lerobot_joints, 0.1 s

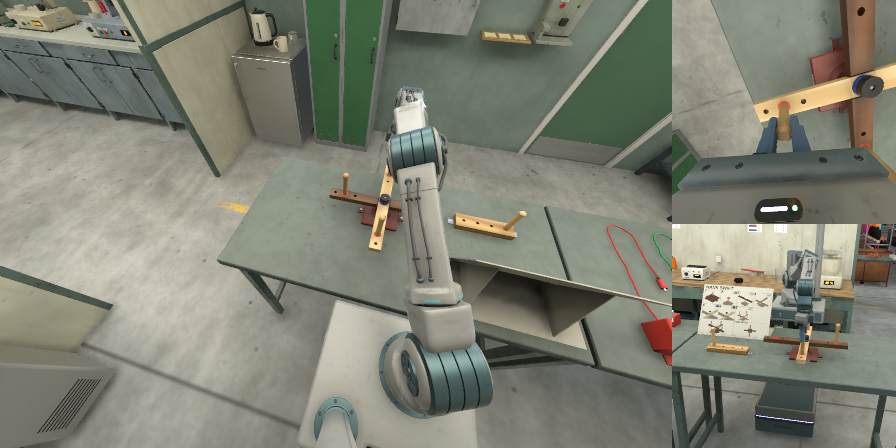R joints -23 59 -27 50 24 75 102, 731 141 160, 0 1 -100, -98 19 0, 17. Torso joints 587. Base. Camera -6 169 728, 55 15 -82, 27 -96 0
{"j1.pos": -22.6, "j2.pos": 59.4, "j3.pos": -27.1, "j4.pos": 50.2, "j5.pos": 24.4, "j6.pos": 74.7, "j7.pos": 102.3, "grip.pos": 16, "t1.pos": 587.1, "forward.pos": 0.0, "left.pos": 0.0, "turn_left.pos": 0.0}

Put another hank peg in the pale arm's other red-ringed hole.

{"j1.pos": -22.5, "j2.pos": 59.5, "j3.pos": -27.1, "j4.pos": 50.1, "j5.pos": 24.4, "j6.pos": 74.7, "j7.pos": 102.3, "grip.pos": 35, "t1.pos": 587.1, "forward.pos": 0.0, "left.pos": 0.0, "turn_left.pos": 0.0}
